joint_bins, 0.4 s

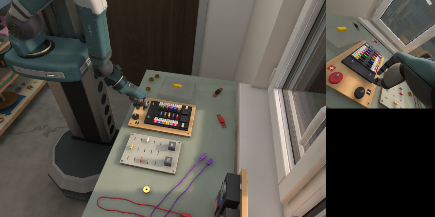R joints -86 44 139 -45 0, 75 412 795, 1 9 -100, 7 99 9, 5, tips 15 32 124, 16 61 126, 6 44 74. Torso joints 645. Base. Camera 731 660 1533, -66 -15 -73, -22 98 -1

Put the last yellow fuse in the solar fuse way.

127 128 128 128 128 14 128 128 128 128 128 128 128 128 128 128 210 128 128
